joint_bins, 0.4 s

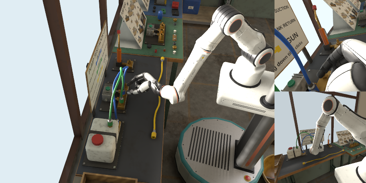R joints -42 43 116 98 -72 64, 658 231 91, 82 21 -53, 28 -96 6, 18, tips 21 38 177, 21 95 178, 9 61 104, -14 57 93, -30 55 84. Torso joints 573. Camera 352 1202 1115, 18 -67 -72, -95 -30 4

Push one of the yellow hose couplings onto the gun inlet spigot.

125 122 137 130 126 131 34 128 128 128 128 128 128 128 128 128 128 128 128 128 128 128 128
